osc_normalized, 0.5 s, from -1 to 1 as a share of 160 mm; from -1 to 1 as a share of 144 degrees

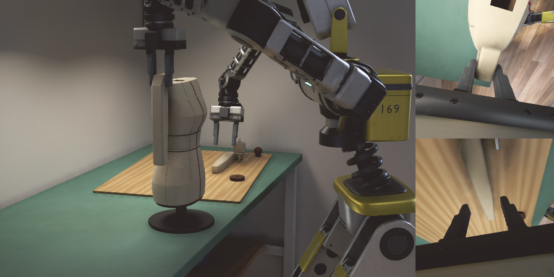R 284 -532 92, 10 29 -95, -95 32 0, 52. L 477 103 372, 0 0 -100, -91 41 0, 29. Base. Camera 428 1486 524, -4 -98 -20, -100 4 0

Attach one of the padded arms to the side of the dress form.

[0.000, 0.000, 0.000, 0.000, 0.000, 0.000, 0.05, -0.001, 0.004, -0.074, 0.000, 0.000, 0.000, 1.00, 0.000, 0.000, 0.000]
